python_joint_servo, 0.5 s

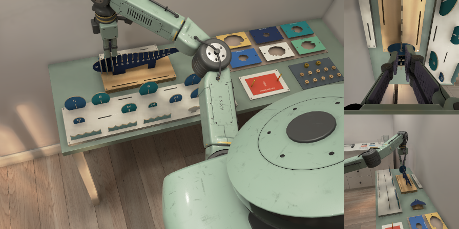R joints 20 105 -83 68 102 -102 -40, 814 159 143, 0 0 -100, -100 0 0, 12. Torso joints 555. Base. Camera 48 266 971, 47 -24 -85, -31 -94 9
arm.servo_j([0.354, 1.836, -1.443, 1.189, 1.774, -1.788, -0.700])
arm.gripper.move(0.012)
torso.move(0.555)
base.move(0.000, 0.000, 0.000)

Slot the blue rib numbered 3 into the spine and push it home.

arm.servo_j([0.364, 1.807, -1.451, 1.219, 1.752, -1.765, -0.680])
